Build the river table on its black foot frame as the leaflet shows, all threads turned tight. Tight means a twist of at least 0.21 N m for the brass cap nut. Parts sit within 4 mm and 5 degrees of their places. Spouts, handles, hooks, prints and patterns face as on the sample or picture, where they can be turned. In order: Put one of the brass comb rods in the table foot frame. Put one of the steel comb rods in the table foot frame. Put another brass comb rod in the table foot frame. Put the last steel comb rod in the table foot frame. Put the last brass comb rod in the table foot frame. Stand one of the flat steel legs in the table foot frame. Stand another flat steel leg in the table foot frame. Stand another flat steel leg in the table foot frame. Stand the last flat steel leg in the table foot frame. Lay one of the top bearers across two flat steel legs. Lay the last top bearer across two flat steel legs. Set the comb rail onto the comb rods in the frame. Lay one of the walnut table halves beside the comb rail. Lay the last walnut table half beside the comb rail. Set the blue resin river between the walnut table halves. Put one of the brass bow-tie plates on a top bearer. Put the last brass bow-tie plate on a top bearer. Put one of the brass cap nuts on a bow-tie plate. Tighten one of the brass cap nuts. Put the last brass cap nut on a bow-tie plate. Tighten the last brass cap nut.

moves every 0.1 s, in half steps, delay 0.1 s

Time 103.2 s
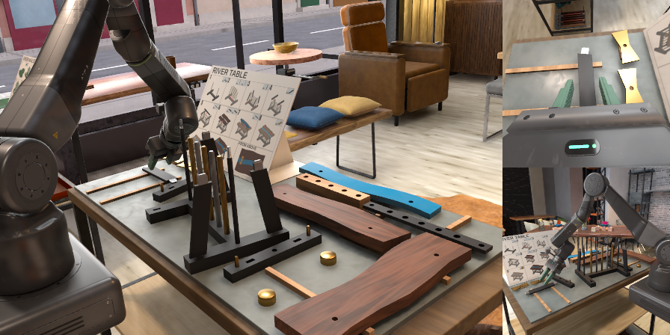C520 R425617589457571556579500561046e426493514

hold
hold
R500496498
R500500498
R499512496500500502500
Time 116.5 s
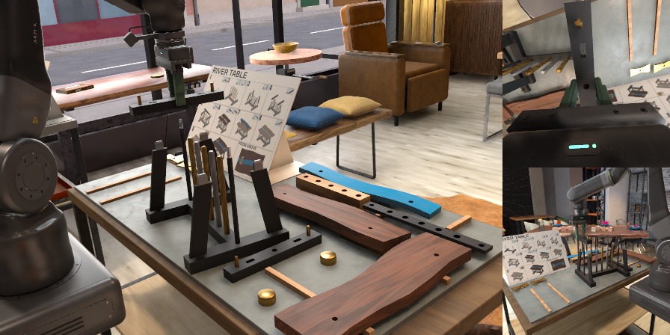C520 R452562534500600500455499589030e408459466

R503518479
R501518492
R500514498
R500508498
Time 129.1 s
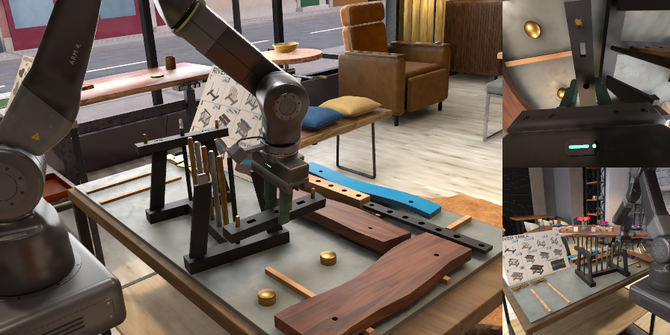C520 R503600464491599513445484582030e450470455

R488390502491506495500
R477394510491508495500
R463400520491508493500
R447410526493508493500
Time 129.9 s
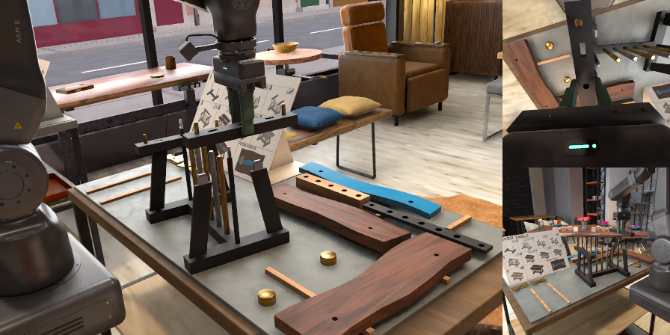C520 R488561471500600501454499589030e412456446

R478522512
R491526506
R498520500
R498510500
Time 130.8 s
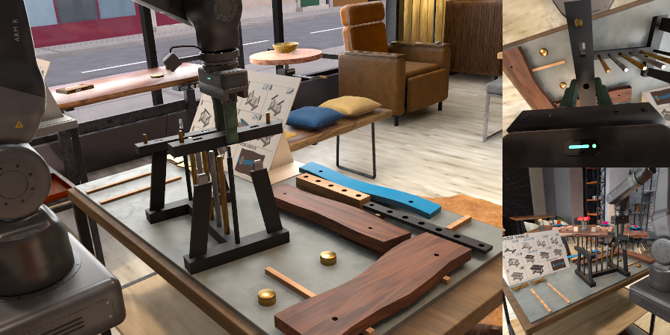C520 R483567474500600500454500589030e411455447

R500506498
R498508500
R498508500
R498508498
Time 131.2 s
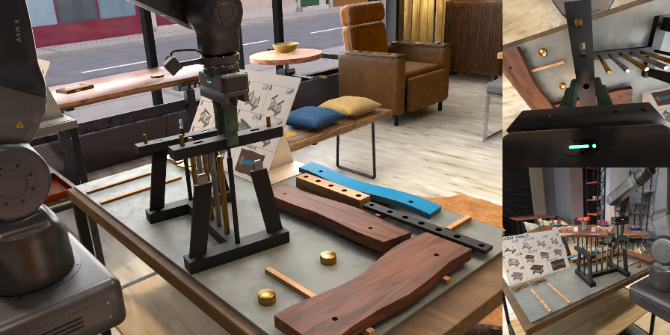C520 R483568474500600500454500589030e412456448

R500508498
R500508500
R498508500
R498506500
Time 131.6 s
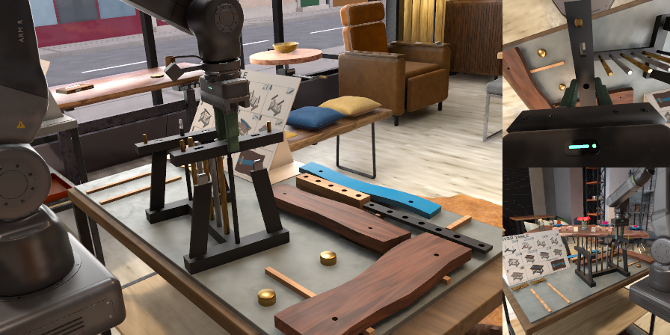C520 R483571474500600500454500589030e414456449

R498506498
R498508498
R498508500
R500508500
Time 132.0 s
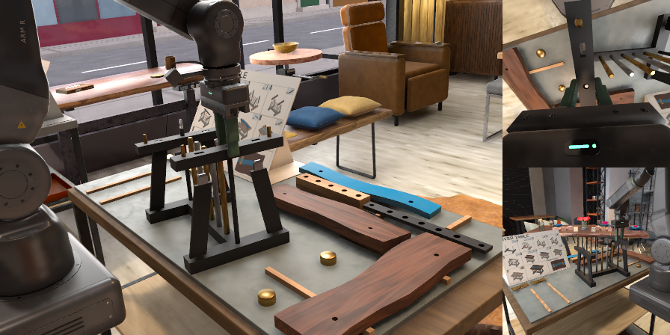C520 R483574474500600500454500589030e415456450

R500508498
R498508498
R498508500
R500508500
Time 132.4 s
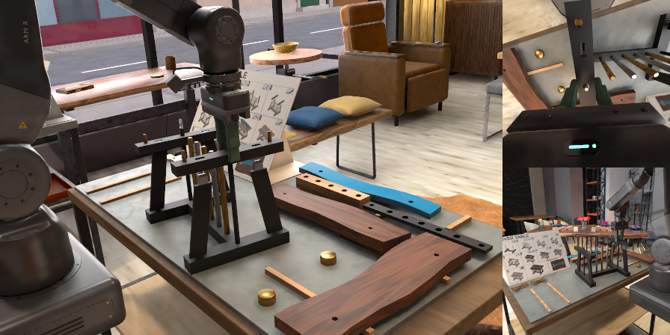C520 R483576474500600500454500589030e417457451

R500508498
R498508498
R498508498
R498508500
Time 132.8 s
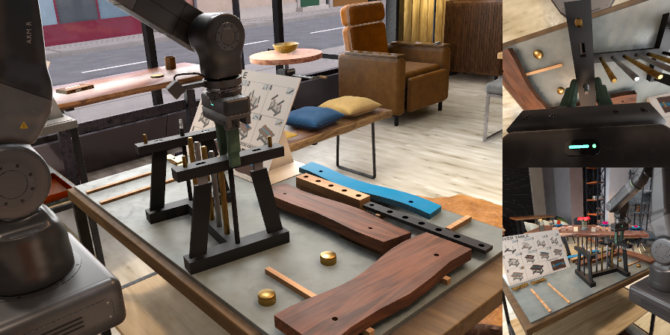C520 R483578474500600500454500589030e418457451

R498508500
R498508498
R500506498
R500506500
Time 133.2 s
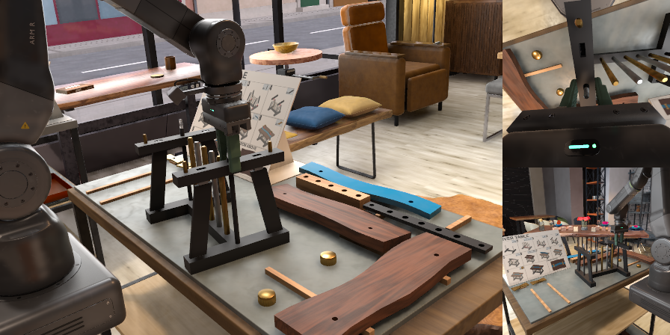C520 R483581474500600500454500589030e420458452

R498508500
R498508498
R500504498
hold
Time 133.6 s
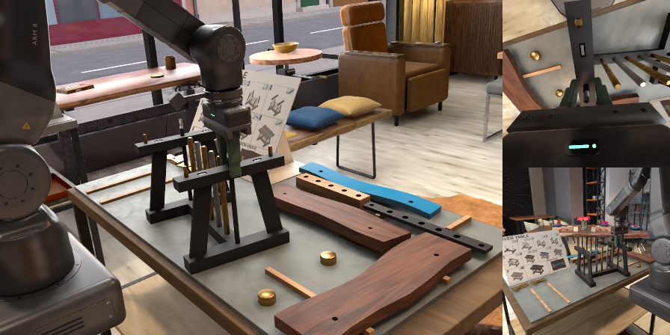C520 R483583474500600500454500589030e421458454

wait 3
R498496498
hold
R500500500500500500510
R500500500
hold
hold
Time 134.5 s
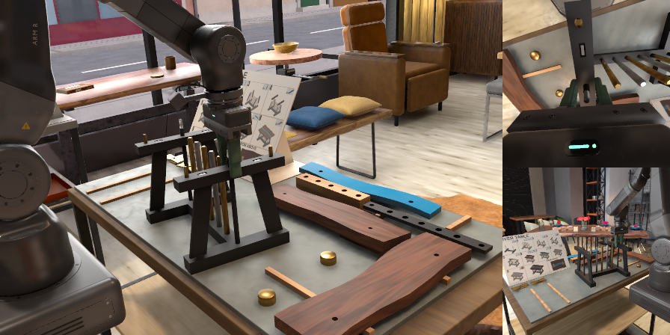C520 R483583474500600500454500589030e421458454

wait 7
R498500500
hold
hold
R498496500
R498482500
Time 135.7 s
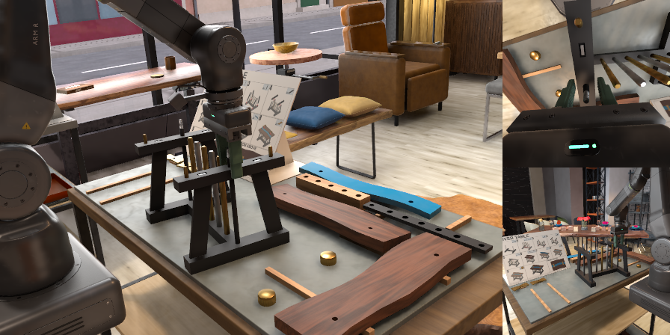C520 R483583474500600500454500589040e421458454

R500468500500500500504
R510456498
R527450502500504500500
R554458506500510500500
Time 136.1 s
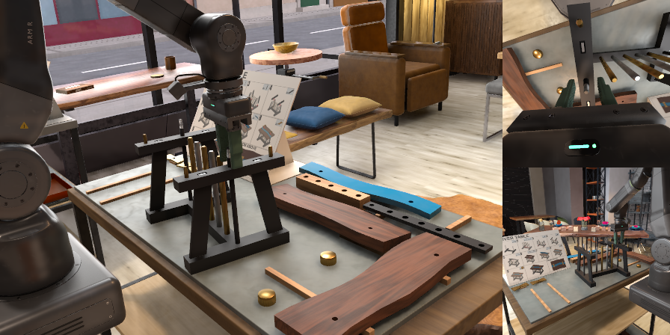C520 R484577474500600500454500589040e418457451

R578472508500516500500
R593488510500526500500
R595496509500532500500
R590502508500534500500
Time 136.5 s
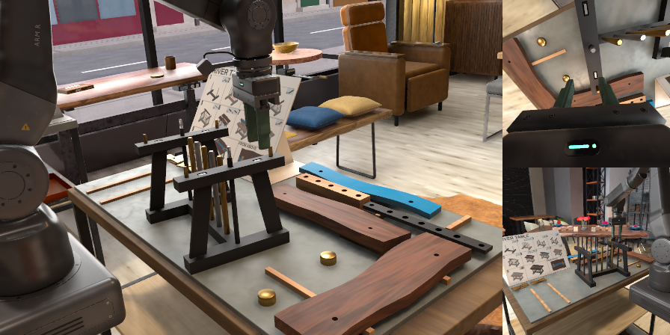C520 R502571476500600500469500595044e430461455

R586506509500536498500
R584508509500536498500
R584508509500536500500
R584510509500536498500
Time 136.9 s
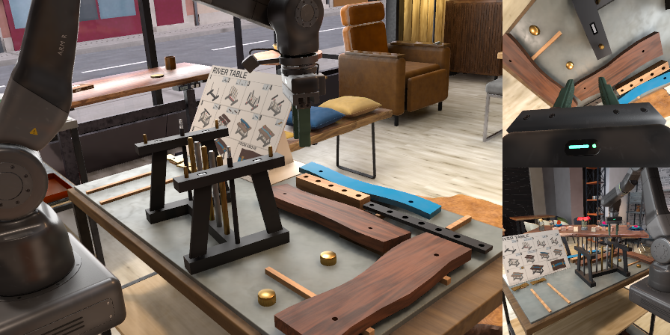C520 R522572478500600500496500600044e446469460

R584514507500536498500
R582516507502536500500
R582520509502536498500
R580524510500536498500
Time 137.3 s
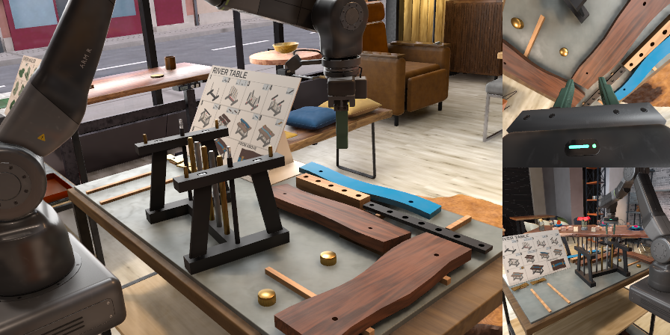C520 R539575480499600500521500598044e457477463

R578528508500534500500
R576536508500534500500
R574542507500536498500
R568550508500536498500
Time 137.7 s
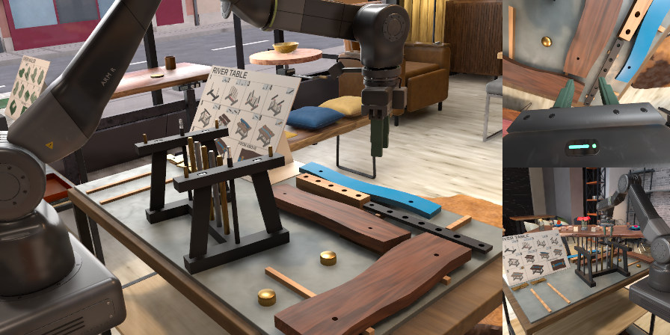C520 R557582482499600500546501589044e472491466

R562558506502536498500
R554570506502536498500
R545578505500532498500
R533584505500526500500
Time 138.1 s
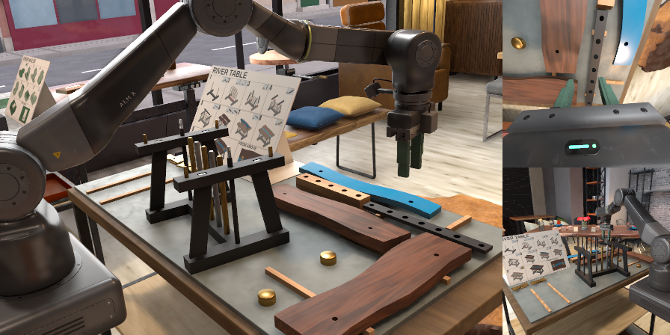C520 R571595483500600500569500572044e484508469

R523582503500518500500
R510566500500510498500
R502548502
R498530502502502498500
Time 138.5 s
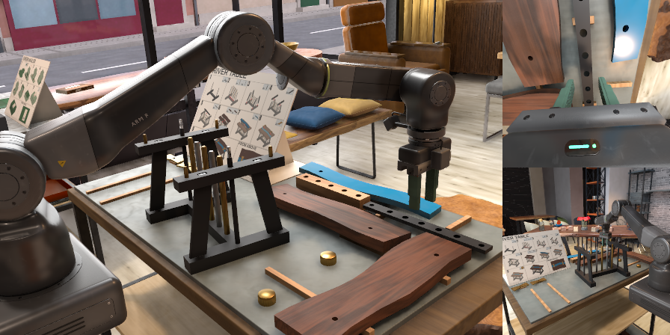C520 R577613484499600500579501561044e491523471

R498516500
R498506498500500500500
hold
hold
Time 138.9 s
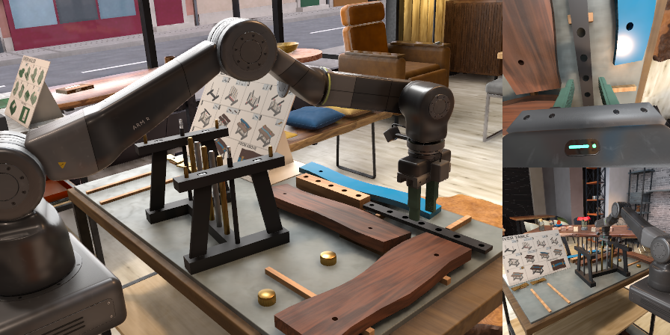C520 R577618484500600500580500560044e492525471

hold
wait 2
R496496503
hold
hold
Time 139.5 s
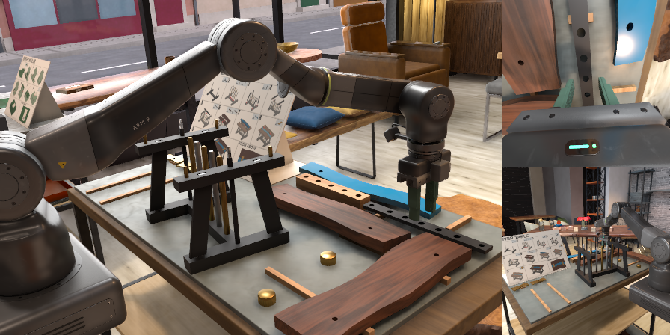C520 R577618484500600500580500560044e492525471

hold
R498508498
R496518499
R496522501
R498520500
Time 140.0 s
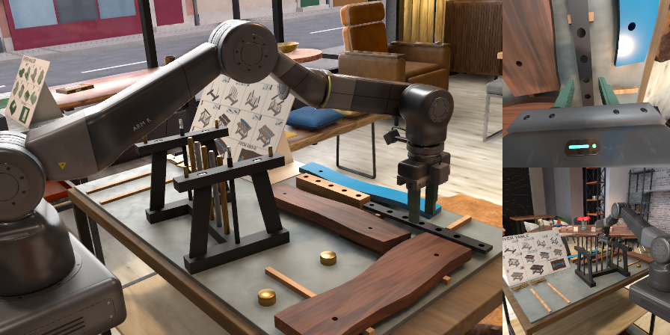C520 R577620484500600500580500560044e492526471

R498516500
R498510500
R496504501
hold
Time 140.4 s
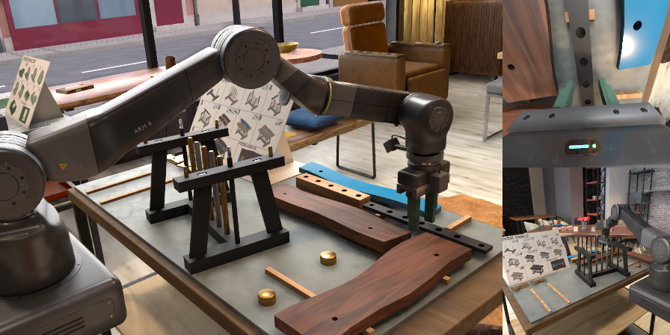C520 R577624484500600500580500560044e493528471

R498498500
R498498500500500500460
R498498500500500500460
R498498500500500500460
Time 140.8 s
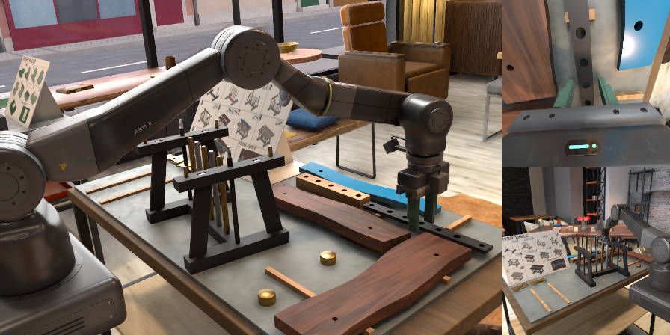C520 R577624484500600500580500560044e493529471

hold
R498498500500500498473
hold
hold
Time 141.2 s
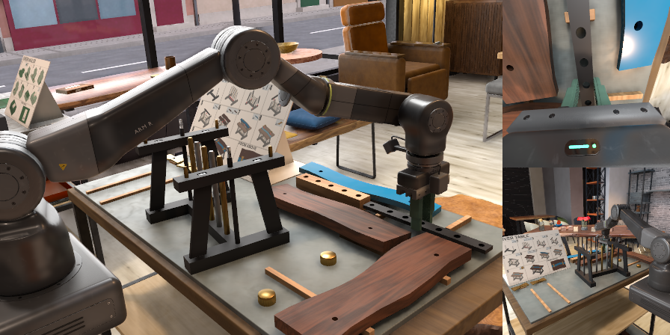C520 R577624484500600500580500561026e493528471

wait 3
R498482498
R499462496
R503434491
R506414489
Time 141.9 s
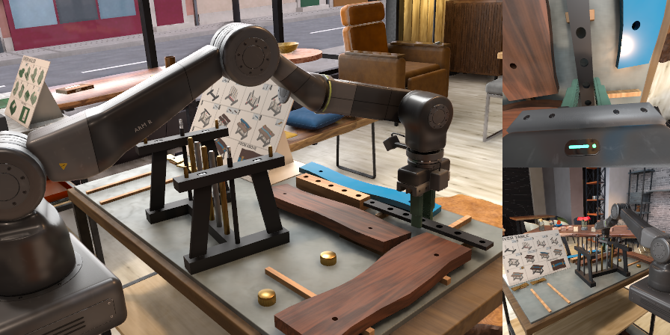C520 R577621484500600500580500560026e492526471

R508404489
R503408491
R486426498
R464442506500500500500
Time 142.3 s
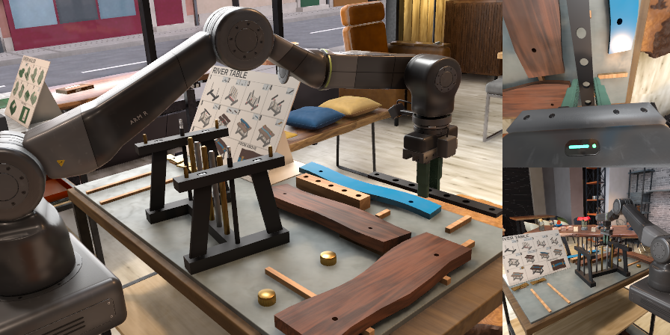C520 R579603481500600500580500561026e490519469

R437452512
R415454515
R403454517
R402458519
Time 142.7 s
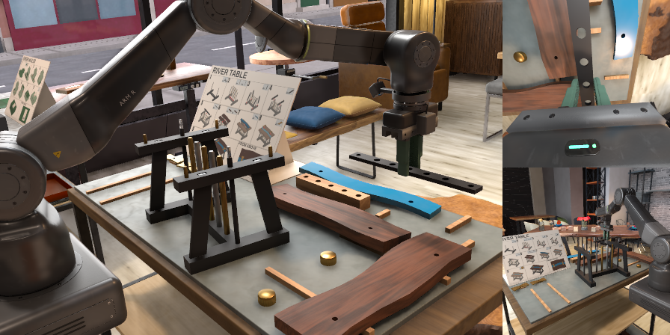C520 R564591484501600500580499560026e476497469

R402462519
R400462520500502502500
R400462520500504502500
R400464520500506500500
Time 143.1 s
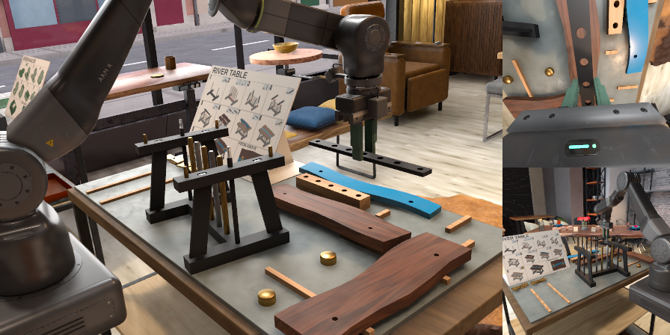C520 R545584488500600500580500560026e464484468

R400466520500508500500
R398466520500506500500
R398468520500506502500
R400468520500508502500
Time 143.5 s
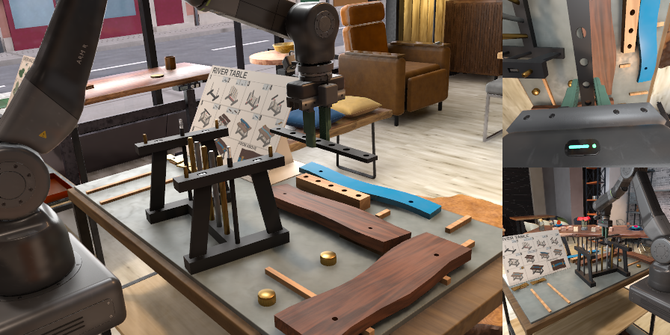C520 R523577492501600500583499556026e447471467

R400468518500508500500
R400470518500506500500
R398470520500506502500
R398472520500506502500
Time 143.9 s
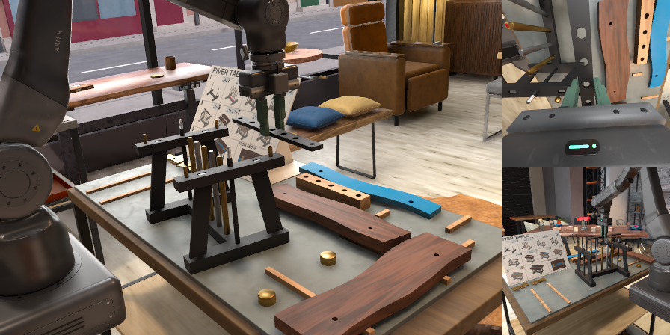C520 R499570497500600500586500551026e426461462

R398474520500506500500
R402478519500506500500
R411484516500504502500
R427492513500502502500
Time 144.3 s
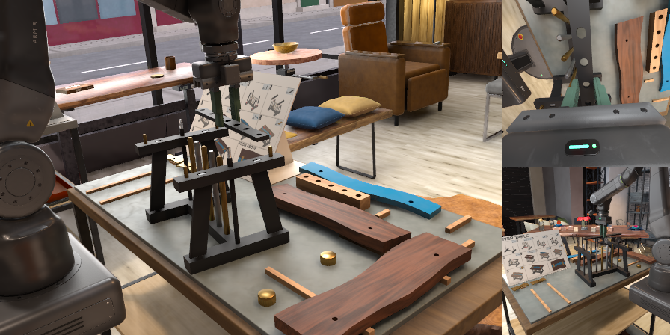C520 R479566501501600500588499547026e415457457

R453502509
R475510506
R488510502
R496506501
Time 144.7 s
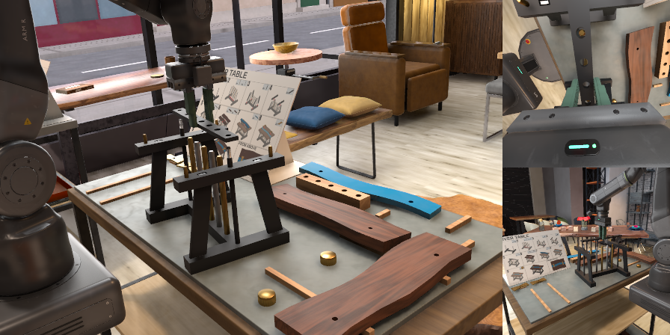C520 R467567503500600500589500546026e409456454

hold
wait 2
R500498498
hold
R500500498
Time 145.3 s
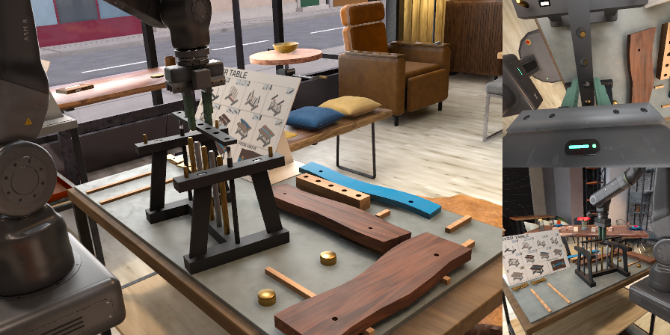C520 R467568504500600500589500546026e410456455

R499504496
R499506496
R500506498
R500508500
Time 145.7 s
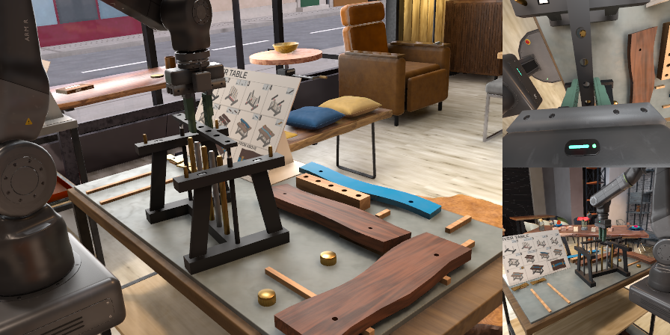C520 R467570503500600500589500546026e410456455

R500508500
R500508498
R498506498
R498506498
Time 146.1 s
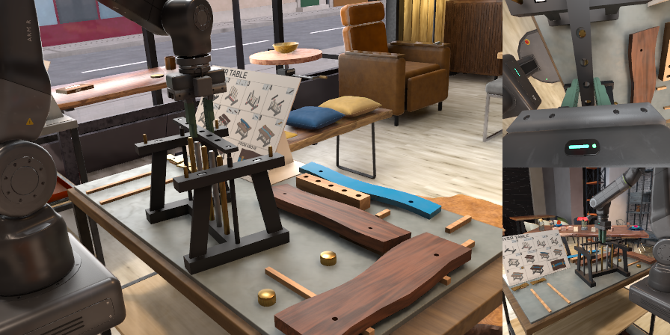C520 R468572503500600500589500546026e411457457

R500508498
R500508498
R498508498
R498508500
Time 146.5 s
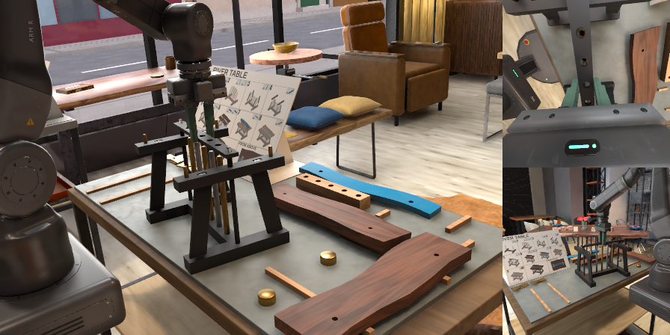C520 R468574503500600500589500546026e412457458

R500508500
R500508498
R498508498
R498508498
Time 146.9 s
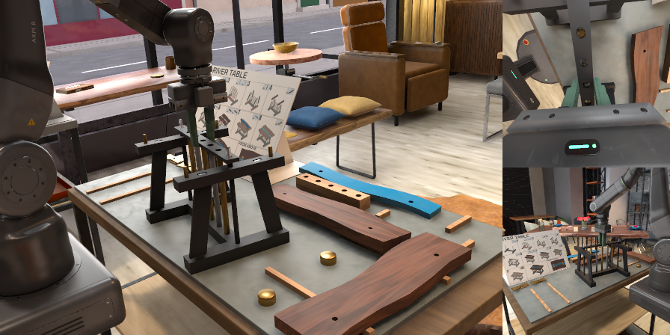C520 R468577503500600500589500546026e413458459

R498508498
R498506498
R498502500
hold
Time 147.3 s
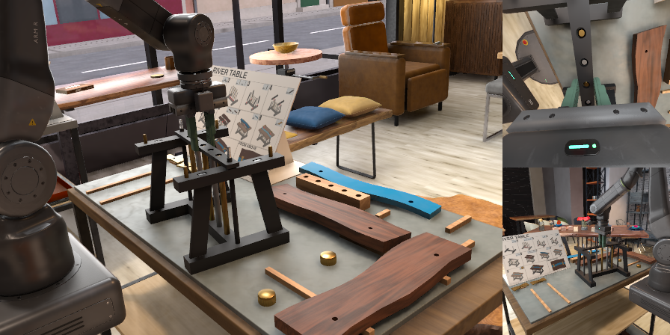C520 R467580503500600500589500546026e414458461

hold
R498500498500500500510
hold
hold
hold
